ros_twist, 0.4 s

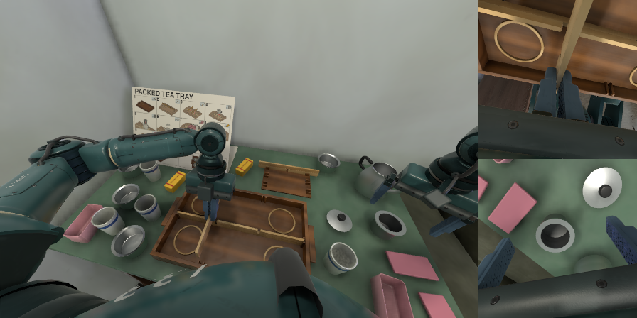R 403 -309 152, 0 0 -100, 48 88 0, 110. L 314 145 108, -35 -1 -94, 1 -100 0, 5. Base. Camera 109 19 526, 71 17 -69, 24 -97 0

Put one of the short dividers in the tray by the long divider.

right_twist: {linear: {x: 0.000, y: 0.000, z: 0.000}, angular: {x: 0.00, y: 0.00, z: 0.00}}
right_gripper: {position: 0.110}
left_twist: {linear: {x: 0.000, y: 0.001, z: -0.034}, angular: {x: 0.01, y: -0.04, z: -0.03}}
left_gripper: {position: 0.000}
cmd_vel: {linear: {x: 0.000, y: 0.000}, angular: {z: 0.000}}
